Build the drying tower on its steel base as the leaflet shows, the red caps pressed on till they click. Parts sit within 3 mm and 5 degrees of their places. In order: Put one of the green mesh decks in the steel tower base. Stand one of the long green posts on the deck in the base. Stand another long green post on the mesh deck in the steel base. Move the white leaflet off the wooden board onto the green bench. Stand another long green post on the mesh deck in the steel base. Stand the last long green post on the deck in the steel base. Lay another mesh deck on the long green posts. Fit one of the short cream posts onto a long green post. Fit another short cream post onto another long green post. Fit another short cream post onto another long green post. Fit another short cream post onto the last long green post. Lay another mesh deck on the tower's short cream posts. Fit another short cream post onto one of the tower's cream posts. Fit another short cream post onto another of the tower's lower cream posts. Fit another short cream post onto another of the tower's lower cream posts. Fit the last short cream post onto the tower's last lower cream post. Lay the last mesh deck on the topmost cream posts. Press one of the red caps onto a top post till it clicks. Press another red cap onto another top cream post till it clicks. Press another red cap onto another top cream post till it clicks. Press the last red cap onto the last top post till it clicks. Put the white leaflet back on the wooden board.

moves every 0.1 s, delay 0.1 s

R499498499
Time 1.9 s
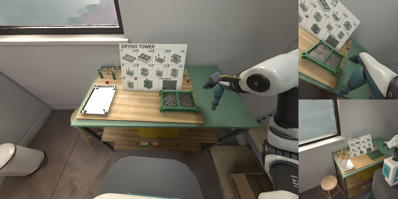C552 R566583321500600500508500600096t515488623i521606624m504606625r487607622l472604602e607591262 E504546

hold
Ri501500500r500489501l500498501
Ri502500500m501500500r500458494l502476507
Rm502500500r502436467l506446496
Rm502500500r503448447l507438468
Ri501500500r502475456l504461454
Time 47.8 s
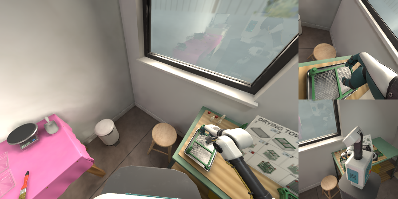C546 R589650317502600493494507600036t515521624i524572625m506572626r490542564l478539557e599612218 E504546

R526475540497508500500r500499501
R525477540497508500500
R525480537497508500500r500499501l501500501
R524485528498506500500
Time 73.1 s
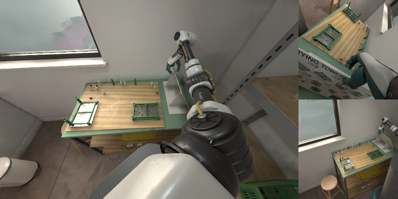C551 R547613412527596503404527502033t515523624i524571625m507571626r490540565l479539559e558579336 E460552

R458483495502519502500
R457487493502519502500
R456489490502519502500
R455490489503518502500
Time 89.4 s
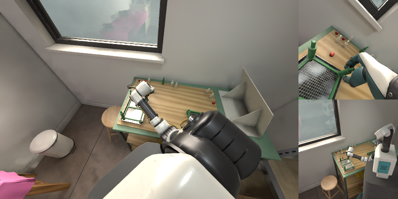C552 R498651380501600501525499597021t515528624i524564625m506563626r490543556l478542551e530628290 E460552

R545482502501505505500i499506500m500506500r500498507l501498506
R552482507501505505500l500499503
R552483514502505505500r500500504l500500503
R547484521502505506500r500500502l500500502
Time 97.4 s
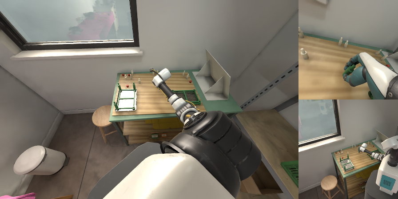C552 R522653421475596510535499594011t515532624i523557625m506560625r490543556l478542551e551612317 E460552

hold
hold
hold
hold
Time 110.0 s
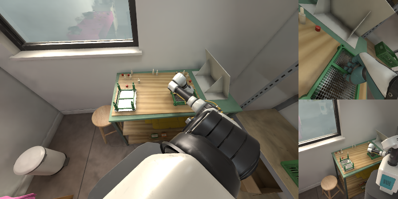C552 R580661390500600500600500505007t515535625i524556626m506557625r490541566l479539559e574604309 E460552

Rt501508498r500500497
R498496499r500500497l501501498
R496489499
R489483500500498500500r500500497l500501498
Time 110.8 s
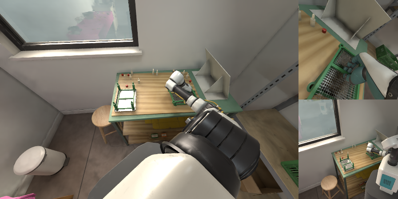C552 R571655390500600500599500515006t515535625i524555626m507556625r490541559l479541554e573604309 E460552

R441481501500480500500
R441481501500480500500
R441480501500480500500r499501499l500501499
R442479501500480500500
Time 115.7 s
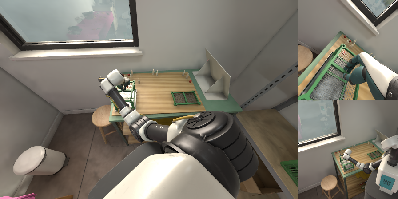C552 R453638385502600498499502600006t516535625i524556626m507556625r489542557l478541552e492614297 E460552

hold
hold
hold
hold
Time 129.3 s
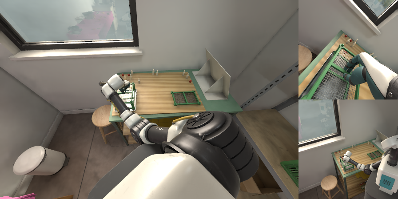C552 R452643384502600501499499600006t516535624i524555626m507556625r489542557l478541552e493616294 E460552

R500501499
R500501498
hold
R500500498
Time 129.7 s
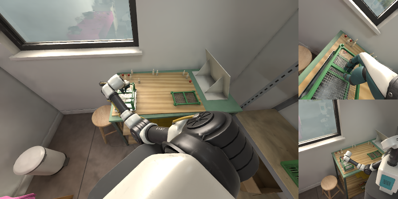C552 R452644384502600501499499600006t516535624i524555626m507556625r489542557l478541552e493616294 E460552

R499498499
R498499498
R498498499
R500497500t501508498i498494498m500498499
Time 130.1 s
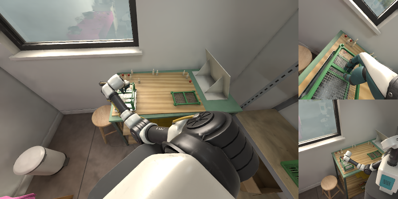C552 R452644384502600501499499600006t516535624i524555626m507556625r489542557l478541552e493616294 E460552

hold
R500497501
R499496501
hold
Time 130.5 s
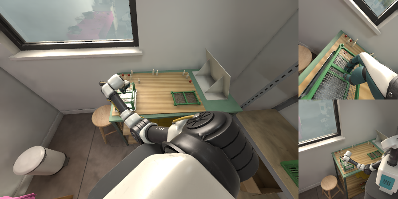C552 R452643385502600501499500600006t515534624i523555626m507556625r489542557l478541552e493616295 E460552

R500498499
hold
R500500499
R500500499
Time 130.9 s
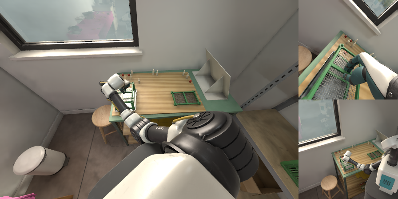C552 R452643385502600501499499600006t515534624i523555626m507556625r489542557l478541552e493616295 E460552

R500500499
R500501498
hold
R500500498
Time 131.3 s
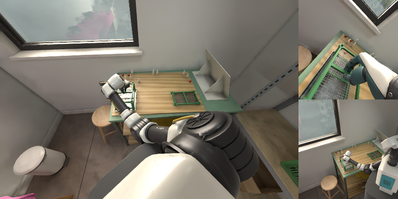C552 R452644385502600501499499600006t515534624i523555626m507556625r489542557l478541552e493616295 E460552

R501498499
R501498500
R500498500
R501497499
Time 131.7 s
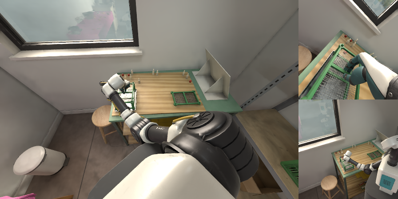C552 R453644385502600501499499600006t515534624i523555626m507556625r489542557l478541552e494616295 E460552

R501497499
R501498499
R500499499
R500500499
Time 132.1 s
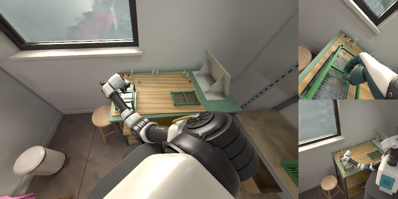C552 R453643385502600501499499600006t515534624i523555626m507556625r489542557l478541552e494616295 E460552

R500500499
R500501499
R500500499i500495498
R501499499
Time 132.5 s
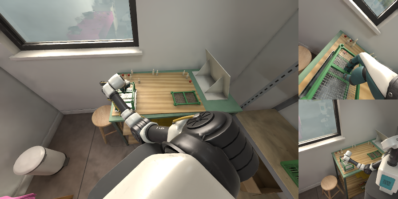C552 R453644386502600501499499600006t515534624i523555626m507556625r489542557l478541552e494616295 E460552

R502498499
hold
R502497498
hold
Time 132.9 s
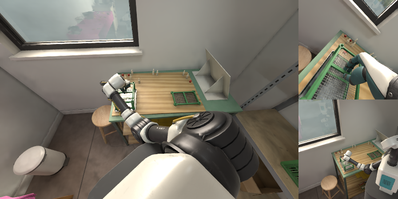C552 R453644386502600501499499600006t515534624i524555626m507556625r489542557l478541552e494616295 E460552

R500498498
R499499499
R499500498
R500500499
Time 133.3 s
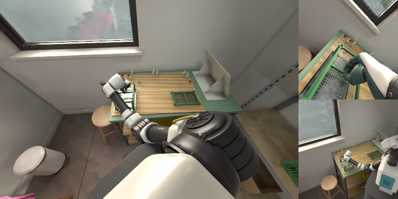C552 R453644385502600501499499600006t515534624i524555626m507556625r489542557l478541552e494616295 E460552

R500500498
R500500499
R501500499
R502498498
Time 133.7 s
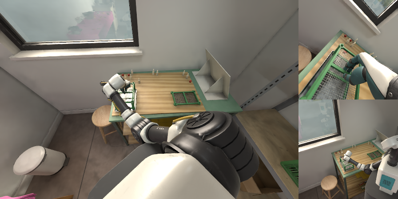C552 R453644385502600501499499600006t516534624i524555626m507556625r489542557l478541552e494616295 E460552

R501498498
R500499498
R499500499
hold
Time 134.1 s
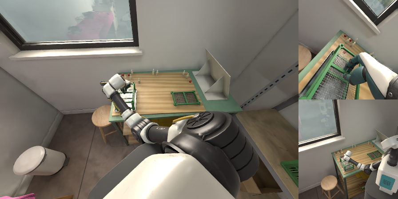C552 R454644385502600501499499600006t516534624i524555626m507556625r489542557l478541552e494616295 E460552

R500501498
R501500498
R502499498
R501499498
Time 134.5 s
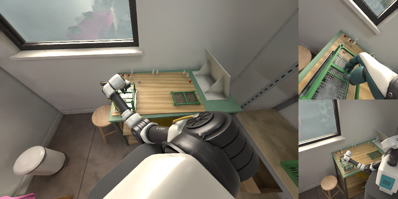C552 R454644385502600501499499600006t516535624i524555626m507556625r489542557l478541552e494617295 E460552

hold
hold
R500500499
hold
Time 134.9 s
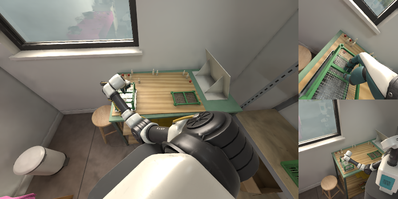C552 R454644385502600501499499600006t516535624i524555626m507556625r489542557l478541552e495617295 E460552

R501498497
R502497496
R501498497
R499497498
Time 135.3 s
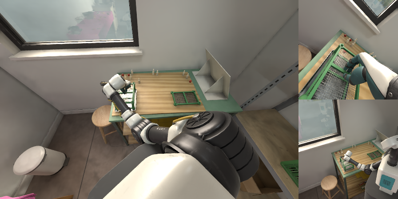C552 R454643384502600501499499600006t516535624i524555626m507556625r489542557l478541552e495617294 E460552

R498497497
hold
R498496498
hold
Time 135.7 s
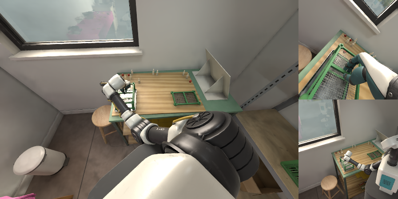C552 R454643384502600501499499600006t515535624i524555626m507556625r489542557l478541552e494617294 E460552

hold
R500499498
R500500498
R500500499
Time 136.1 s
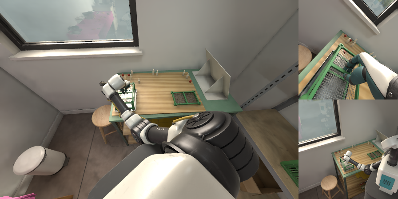C552 R453643384502600501499499600006t515535624i524555626m507557625r489542557l478541552e494617294 E460552

R499500499t502509497i498495498
R500500499
R500500498
hold
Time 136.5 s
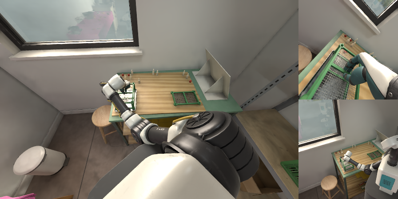C552 R453644384502600501499499600006t516535624i524556626m507557625r489542557l478541552e494617294 E460552

R501500498
R500499497
R499498497
hold
hold
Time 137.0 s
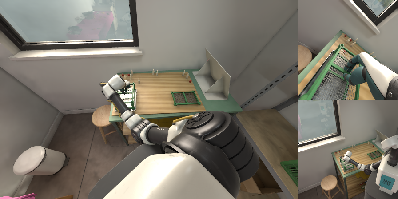C552 R453644384502600501499499600006t516535624i524556626m507557625r489542557l478541552e494617293 E460552

hold
R500498499
R500498500
R500498501
R499498502
hold
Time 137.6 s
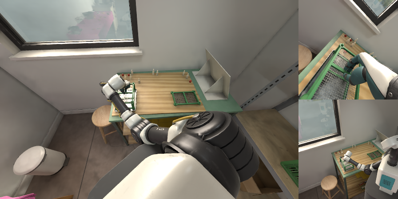C552 R453644384502600501498499600006t516535624i524556626m507557625r489542557l478541552e494617294 E460552

R500499500
R501500499
hold
hold
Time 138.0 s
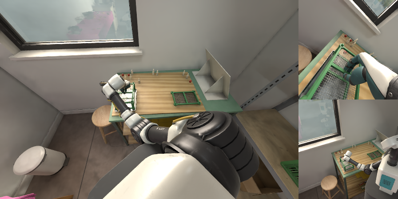C552 R453644385502600501498499600006t516535624i524556626m507557625r489542557l478541552e494616294 E460552

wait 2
R500499498t501504499i500497499m500499500
R500498498t500501500i500501500m500500501
Rt500498500i500502500m500502500
R499496499t500499500i500501500m500501500
R500489499t500498500i500502500m500503499
R501481499501499500500t500496500i500504500m500504500
R509477500501496500500t500489500i500514500m500513500r500499504l500499502
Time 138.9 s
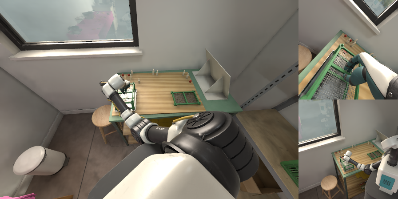C552 R453643385502600500499500600010t516533624i524558626m507559626r489542557l478541552e494616294 E460552

R518478501500492500500t500491500i500512500m500511500l501497503
R529482504499489501500l501498504
R534487505499488501500r501498504l500500502
R530492505500490501500l500500502
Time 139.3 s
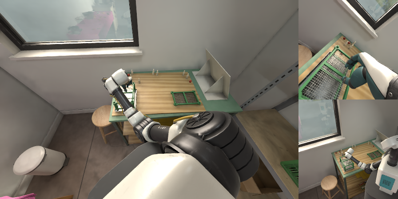C552 R460635386501600501489499599032t515524624i524570626m507570625r490541561l479539555e499618297 E460552

R521495503500493501500r500499503l500500502
R510496500500496500500
Rm499500500r500501502l500500502
hold
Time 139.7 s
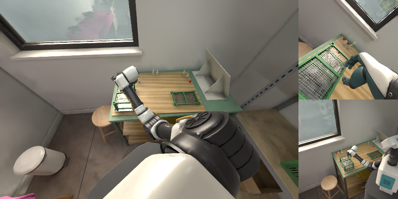C552 R469633387500600501478499598033t515523624i524571626m507571625r490539564l478539558e508620300 E460552

R500498499
Rl501500501
B501499503
B502494513
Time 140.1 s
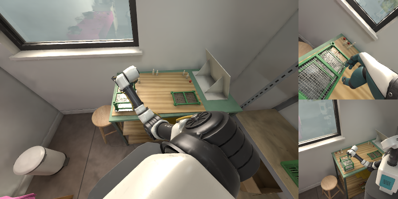C552 R469633387501600501478499598033t515523624i524571626m506571625r490540566l478539559e509620301 E460552

B504488528
B507482542
B510476553
B511472563
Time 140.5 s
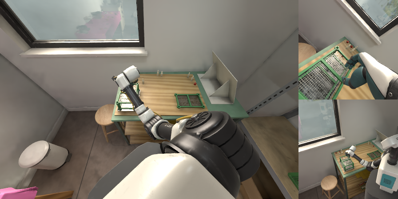C552 R469633388501600501478499598033t515523624i524571626m506571625r490540566l479539559e509620302 E460552

B513469571
B514468574
R498498498500500500500 B514468575
B513470572
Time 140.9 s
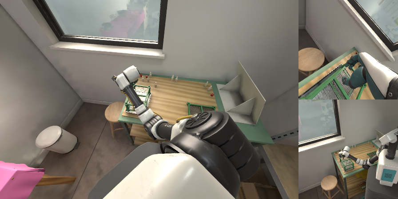C552 R469633387501600501478499598033t515523624i524571626m506571625r490540566l479539559e508620301 E460552

B512471567
B510475557
B508480546
B505486532
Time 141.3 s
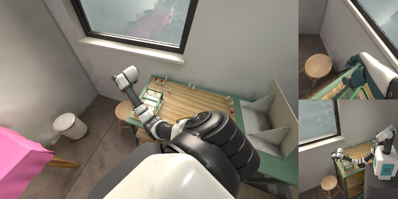C552 R469633387501600500478500598033t515523624i524571626m506571625r490540566l479539559e508620300 E460552

B503493518
hold
hold
hold
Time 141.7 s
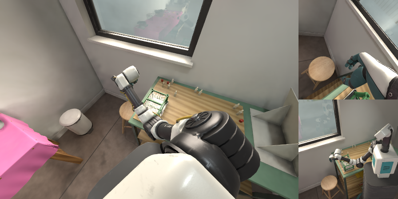C552 R468633386501600501478500598033t515523624i524571626m506571625r490540566l479539559e508620299 E460552

hold
hold
hold
hold
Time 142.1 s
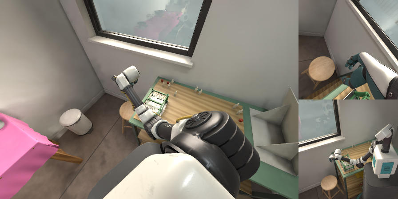C552 R469633387500600500478500598033t515523624i524571626m506571625r490540566l479539559e509620301 E460552

hold
hold
hold
hold
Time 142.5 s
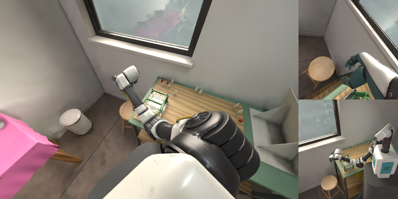C552 R469633387500600501478500598033t515523624i524571626m506571625r490540566l479539559e509620301 E460552

R511499505
R522501512500499500500
R536503519
R543505523500498500500
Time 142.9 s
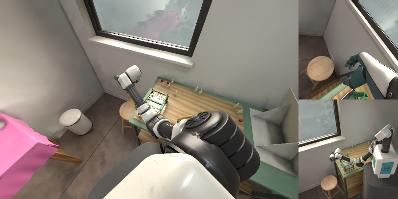C552 R473633390501600500478500597033t515523624i524571626m506571625r490540566l479539559e514620303 E460552

R549508525
R548509525
R548510525500499500500
R548509526
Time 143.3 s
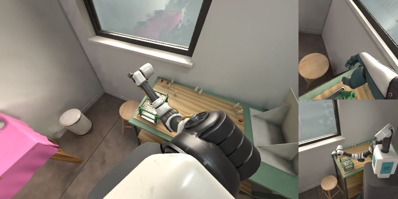C552 R491637399501600500476500597033t515523624i524571626m506571625r490540566l479539559e533618310 E460552

R549510527500499500500
R548509527
R548510527501499500500
R547510527501499501500
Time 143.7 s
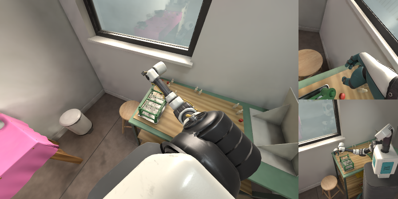C552 R511642411501600500474501597033t515523624i524571626m506571625r490540566l479539559e550611316 E460552

R547511526
R543511525
R534511519
R523509513
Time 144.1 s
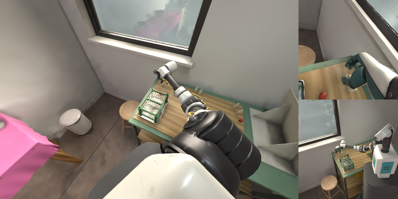C552 R529647421500600500473500596033t515523624i524571626m506571625r490540566l479539559e557604321 E460552

R512505506500499499500
R504501501
hold
hold
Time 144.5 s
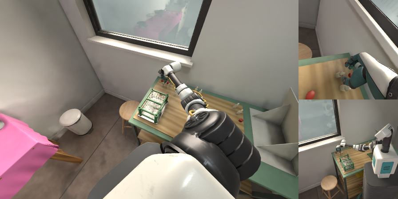C552 R536650425500600499473501596033t515523624i524571626m506571625r490540566l479539559e556601323 E460552

hold
R500510498
R500523498501501500500i500498500
R499530498t500505499i499496499m500497499
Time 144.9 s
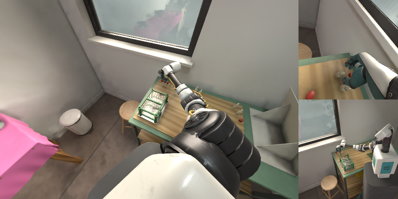C552 R536652425500600500473500596033t515523624i524571626m506571625r490540566l479539559e556602323 E460552

R498527498t500505500i500494500m500495500
R499518498i500494500
R500510498t500503500m500496500
Rt500503500i500494500m500495500
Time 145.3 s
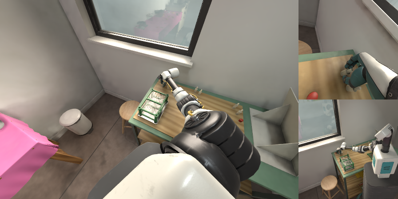C552 R536663425500600500473500596024t515527624i524565626m506567625r490540566l479539559e551604322 E460552

R499499498500500501500t499503500i500494500m500495500
Rt499503500i500494500m500495500
Rt500504500i500493499m500495500
Rt500499500i500499499m500495500
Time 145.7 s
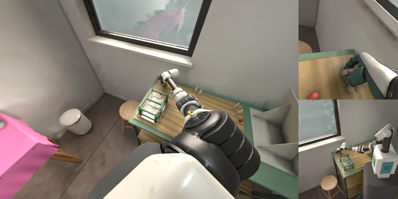C552 R535664425499600500473500596016t515530624i524559626m506561625r490540566l479539559e551604322 E460552

Rt501503499i499497499m500499499
Rt501510497i498495498m500497498r500500498l500500499
Rt501515496i498493498m500497498r500500497l500500497
Ri499493498m500496498
